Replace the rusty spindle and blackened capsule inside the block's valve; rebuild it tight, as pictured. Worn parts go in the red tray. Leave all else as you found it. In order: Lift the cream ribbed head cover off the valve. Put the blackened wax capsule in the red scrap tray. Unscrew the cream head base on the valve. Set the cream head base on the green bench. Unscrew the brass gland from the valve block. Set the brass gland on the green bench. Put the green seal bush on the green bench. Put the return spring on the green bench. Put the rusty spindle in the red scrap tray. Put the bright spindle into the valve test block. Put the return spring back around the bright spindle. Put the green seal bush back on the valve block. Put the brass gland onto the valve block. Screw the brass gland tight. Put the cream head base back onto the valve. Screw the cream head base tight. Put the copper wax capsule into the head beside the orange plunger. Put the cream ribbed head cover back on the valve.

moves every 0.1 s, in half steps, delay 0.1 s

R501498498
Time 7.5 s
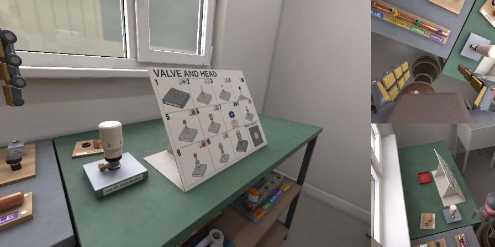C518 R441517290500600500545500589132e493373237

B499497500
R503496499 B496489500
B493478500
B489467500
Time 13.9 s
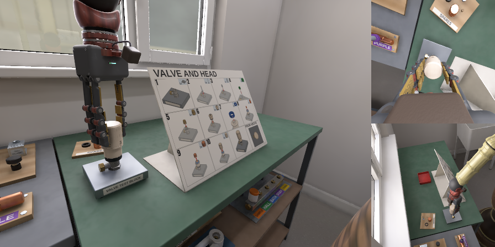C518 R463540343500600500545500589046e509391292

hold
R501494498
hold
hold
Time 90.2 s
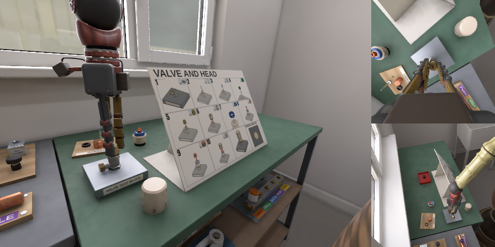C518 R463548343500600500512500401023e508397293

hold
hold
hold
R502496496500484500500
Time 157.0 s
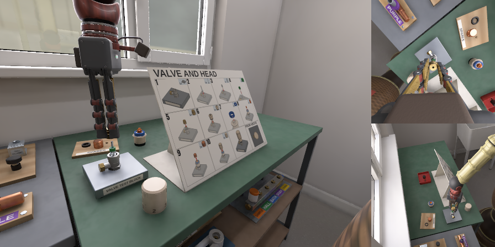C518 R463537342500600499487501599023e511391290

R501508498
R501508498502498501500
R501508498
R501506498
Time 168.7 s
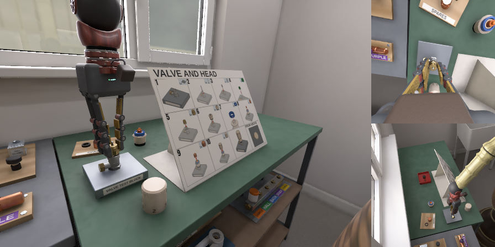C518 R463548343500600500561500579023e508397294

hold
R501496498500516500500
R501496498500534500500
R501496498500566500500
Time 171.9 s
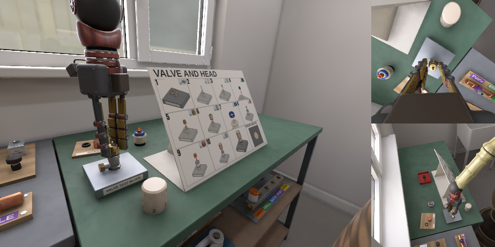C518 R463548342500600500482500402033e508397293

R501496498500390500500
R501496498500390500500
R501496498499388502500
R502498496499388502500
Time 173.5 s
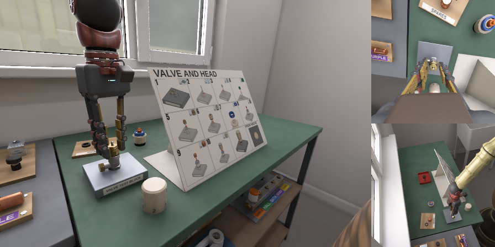C518 R463548343500600500561500579030e508397294

hold
hold
hold
R502496496500516500500
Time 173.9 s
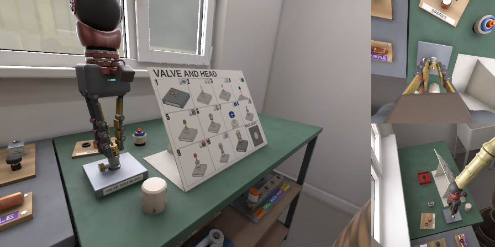C518 R463548343500600500561500579023e508397293

R502496496500536500500
R502496496500566500500
R502496496500590500500
R502496496500604500500
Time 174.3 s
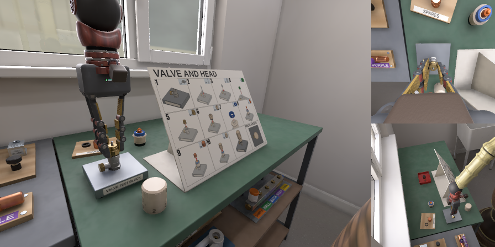C518 R463548343500600500573500568023e508397293

R502496496500606500500
R502496496500606500500
R502496496500606500500
R502496496500608500500
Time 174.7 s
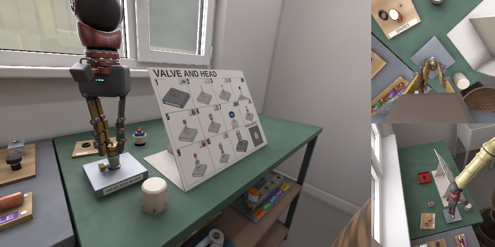C518 R463548343500600500600500494023e508397293

R502498496500608500500
R502498496500608500500
R502498496500606500500
R500498496500606500500
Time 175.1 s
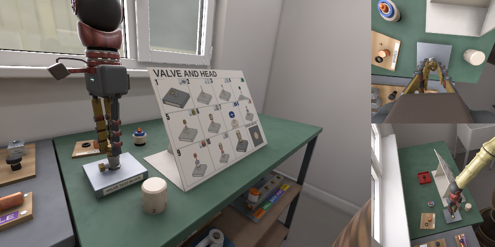C518 R463548343500600500569500427023e508397294

R500498496500606500500
R500498496500608500500
R501498498500608500500
R501498498500608500500
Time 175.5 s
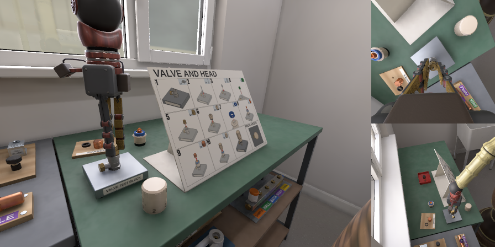C518 R463548343500600500501500400023e508397293

R501498498500600500510
R501498498500564500500
R501498498500526500500
hold
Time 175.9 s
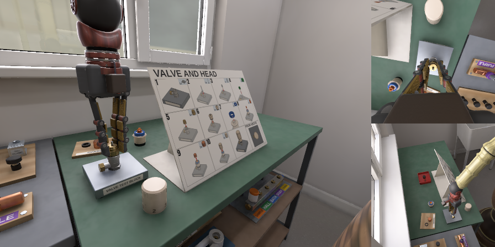C518 R463548343500600500441500419023e508397293

R501496498500500500500
hold
R501496498500492500500
R501496498500458500500
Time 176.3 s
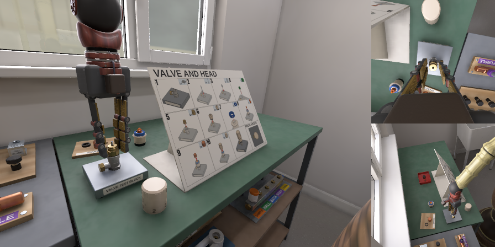C518 R463548342500600500439500421033e508397293

R501496498500418500500
R501496498500394500500
R501496498500390500500
R501496498500390500500
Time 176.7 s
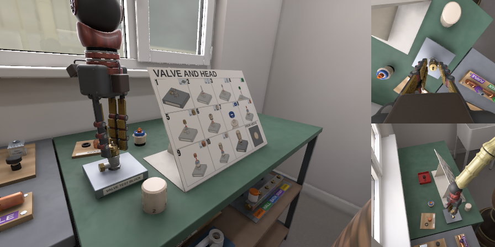C518 R463548343500600500472500404033e508397294

R502496496500390500500
R502496496500390500500
R501498498500390500500
R501498498500388500500
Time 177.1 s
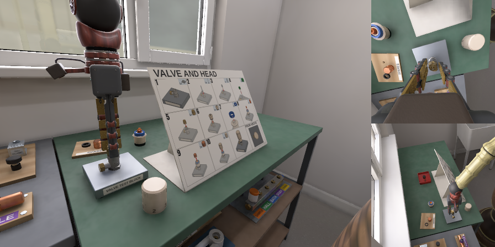C518 R463548342500600500556500417033e508397293

R501496498500388500500
R501496498499390502500
R501496498499390502500
R503498499500390500500
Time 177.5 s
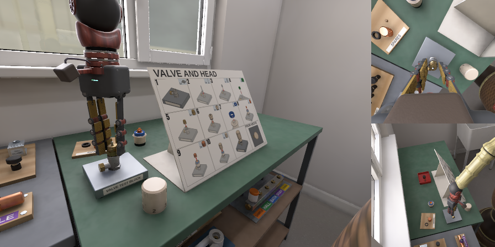C518 R463548342500600500598500480033e508397293

R501496498500390500500
R501496498500390500500
R501496498500396500477
R502498496502428501500
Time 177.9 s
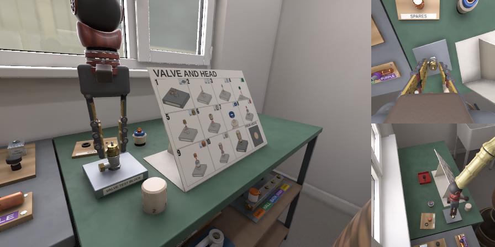C518 R463548343500600500584500554033e508397294

R502498496502464501500
R501496498500488500500
hold
hold
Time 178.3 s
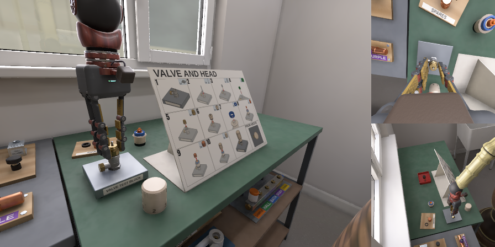C518 R463548342500600500561500579026e508397293

hold
hold
hold
R501496498500516500500
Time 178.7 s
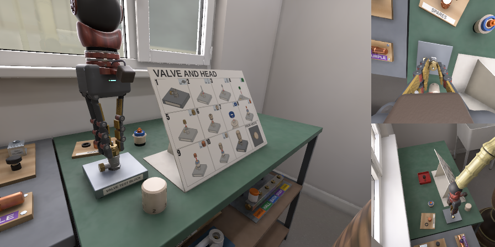C518 R463548342500600500561500579023e508397294

R501496498500536500500
R501496498500566500500
R501496498500590500500
R501496498500604500500
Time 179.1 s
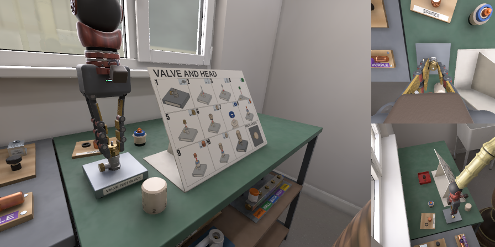C518 R463548342500600500578500563023e508397294

R501496498500606500500
R501496498500606500500
R501496498500606500500
R501496498500608500500
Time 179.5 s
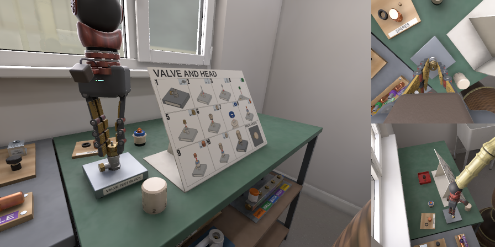C518 R463548342500600500600500494023e508397294

R501496498500608500500
R501496498500606500500
R501496498500606500500
R501496498500608500500
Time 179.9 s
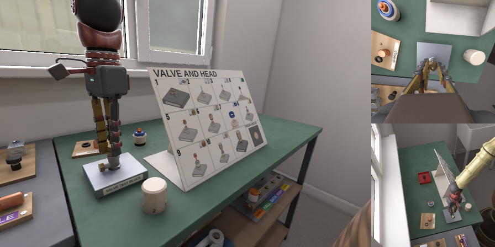C518 R463548343500600500569500428023e508397294

R502496496500608500500
R502496496500606500500
R502496496498606499500
R502496496498608499500
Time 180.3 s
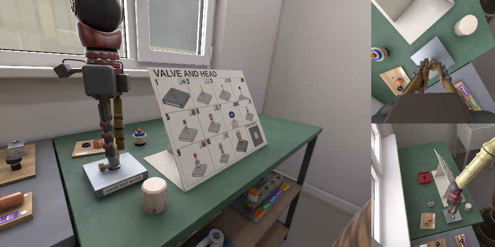C518 R463548343500600500501500400023e508397293

R502496496500602500510
R502496496500566500500
hold
hold
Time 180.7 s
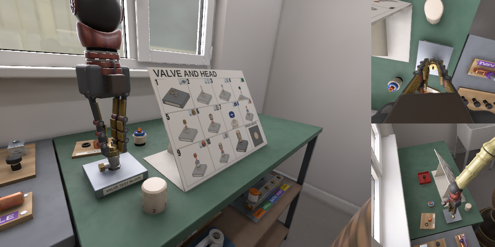C518 R463548343500600500441500420023e508397293

hold
R501496498500500500500
R500498500500494500500
R501498498500458500500
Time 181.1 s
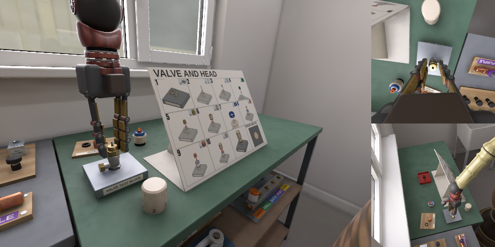C518 R463548342500600500439500421033e508397293

R501498498500418500500
R501496498500394500500
R501496498500390500500
R501496498500388500500
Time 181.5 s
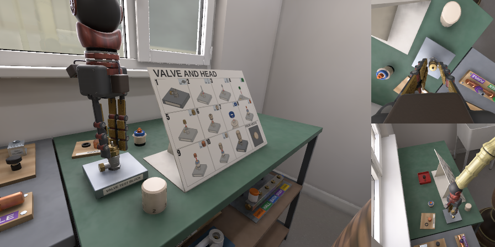C518 R463549342500600500482500402033e508397294

R502496496500388500500
R501496498500390500500
R501496498500390500500
R501498498500390500500
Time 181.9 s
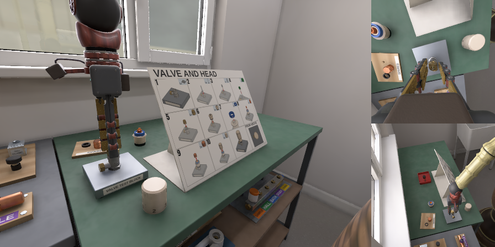C518 R463548342500600500548500412033e508397293

R504498497499390502500
R504498497499390502500
R501496498500390500500
R501496498500390500500
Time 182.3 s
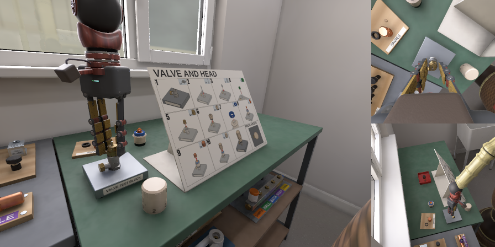C518 R463549342500600500595500470033e508397294

R501496498500390500500
R501496498500390500500
R501496498502394501477
R501496498502426501500
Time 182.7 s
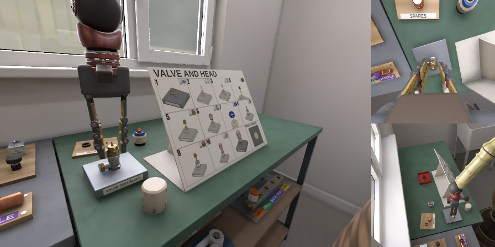C518 R463549342500600500584500554033e508397294

R501498498500464500500
R501496498
R501496498500498500500
hold
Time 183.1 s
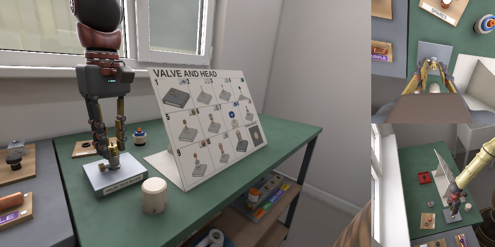C518 R463549342500600500561500579028e508397294

hold
hold
hold
R501496498500516500500
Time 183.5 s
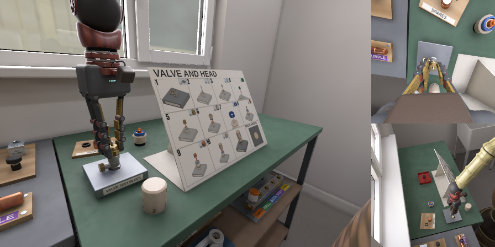C518 R463548343500600500561500579023e508397294

R501496498500534500500
R502496496500560500500
R502496496500582500500
R502496496500594500500
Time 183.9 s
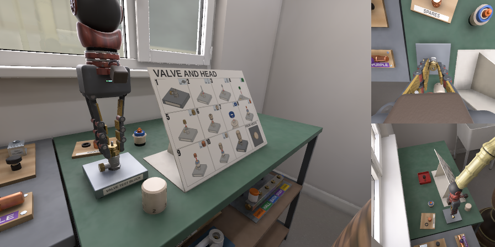C518 R463549343500600500577500564023e508397294

R502496496500596500500
R502496496500596500500
R502496496500596500500
R502496496500594500500
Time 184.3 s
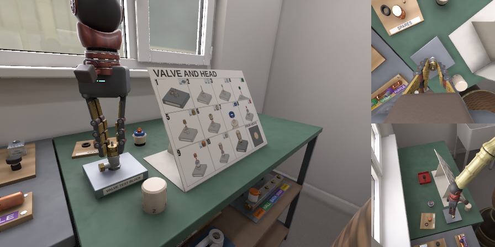C518 R463549343500600500599500511023e508397293

R502496496500592500500
R502496496500574500500
R502496496500554500500
R502496496500542500500
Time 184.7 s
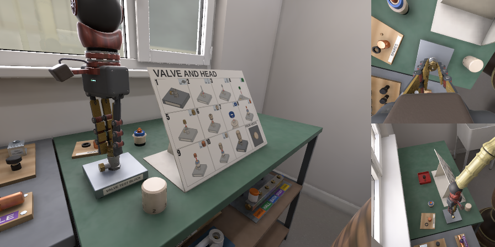C518 R463549343500600500583500444023e508397293

R502496496500538500500
R502496496500538500500
R502496496500538500500
R502496496500540500500
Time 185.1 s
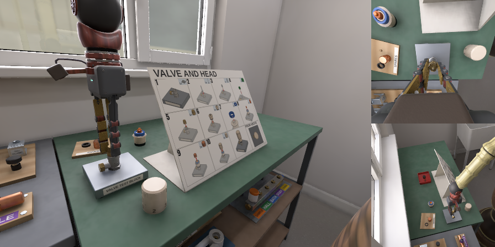C518 R463549343500600500564500423023e508397293

R502496496500540500500
R502496496500538500500
R502496496500538500500
R502496496500538500500
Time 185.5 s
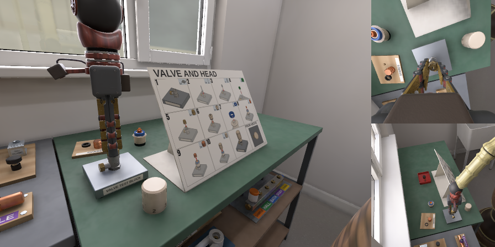C518 R463549343500600500541500409023e508397293

R502496496500540500500
R502496496500540500500
R502496496498538499500
R502496496498530499500
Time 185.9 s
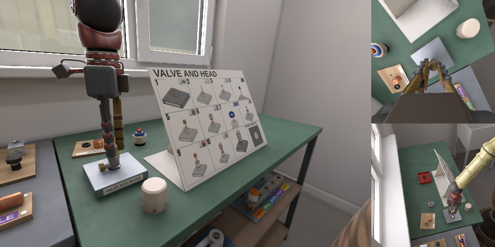C518 R463549343500600500515500401023e508397293

R502496496500522500500
R501496498500494500500
R501496498500488500500
hold
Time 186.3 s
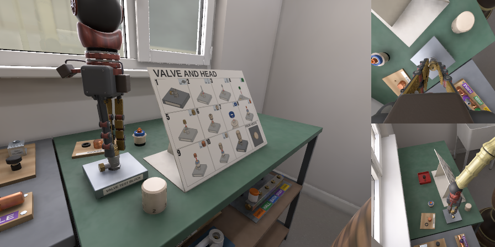C518 R463549343500600500504500400023e508397293

hold
hold
R501496498500500500510
R501496498500500500509
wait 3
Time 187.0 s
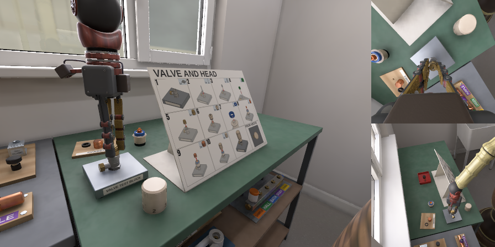C518 R463549343500600500508500400025e508397294

hold
R502490496
R502474496
R501458498502500501500
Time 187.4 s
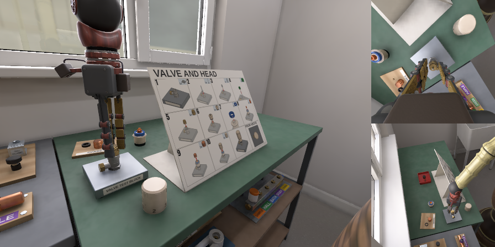C518 R463548343500600500508500400032e508397294

R501448498
R497452505500492500534
R486470524500472500500
R479490550500444500500
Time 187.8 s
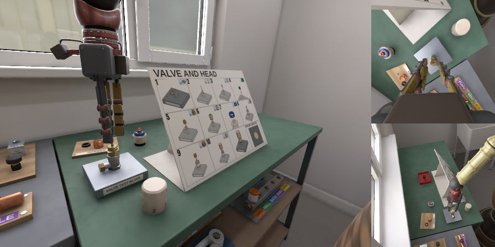C518 R462539343499600500511501401032e511392290

R473500576500414500500
R477496595500396500500
R488498603500386500500
R501500605502384501500
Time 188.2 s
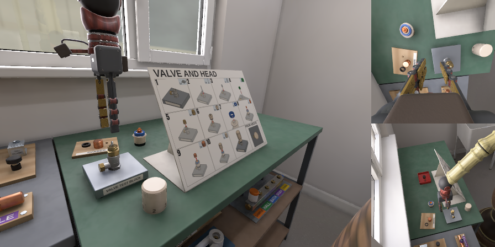C518 R457539360500600500566500425045e508398298

R515502603502384501500
R527506597502386501500
R539512590502386501500
R540520574502394501500
